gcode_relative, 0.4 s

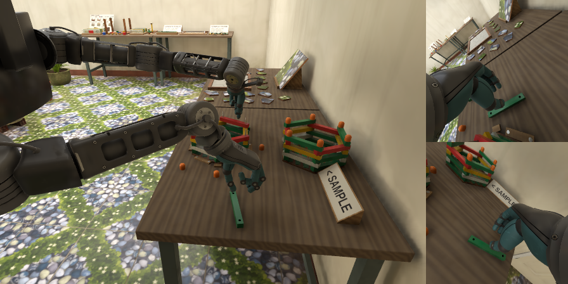R 712 -123 867, 1 -1 -100, 98 19 1, 27, tips 15 26 124, 24 68 125, 7 68 125, -10 40 66. L 692 351 869, 1 0 -100, 4 -100 0, 27, tips 15 -25 124, 24 -68 126, 6 -68 126, -10 -40 66. Base. Camera 703 -652 1280, -10 87 -48, 99 11 -1

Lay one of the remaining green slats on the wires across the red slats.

T1 G91 G1 X0.0 Y0.0 Z0.0 A0.0 B0.0 C0.0 S27.0
T2 G91 G1 X-0.1 Y1.6 Z-1.6 A-0.1 B0.1 C0.4 S27.8
